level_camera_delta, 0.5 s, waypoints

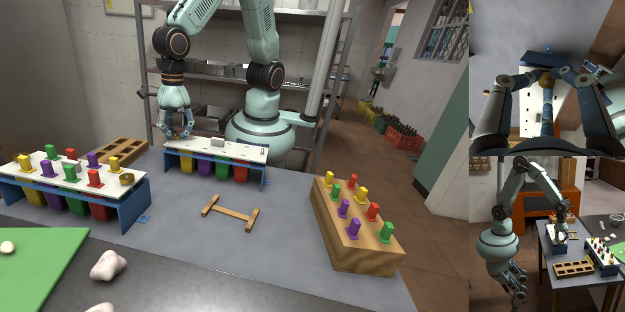R -161 270 653, 0 100 0, 53 0 85, 23, tips 0 -19 146, 18 4 146, -17 12 146. Base. Camera 383, 4 45 89, 100 -8 0

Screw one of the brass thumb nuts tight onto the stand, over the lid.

R502500500500500500522t500489500i510513500m491502500 B500500500
